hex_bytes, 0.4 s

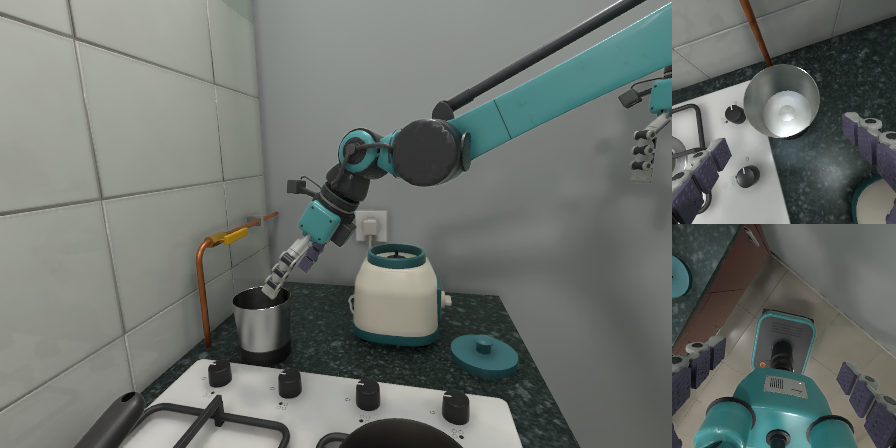R 564 61 574, 0 100 0, 98 0 19, 116. L -91 214 558, -53 83 18, 34 1 94, 116. Camera 361, -1 20 98, 100 3 0

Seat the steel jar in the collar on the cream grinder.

7FD8037FF8008008000008037FE84C7F98037FB000
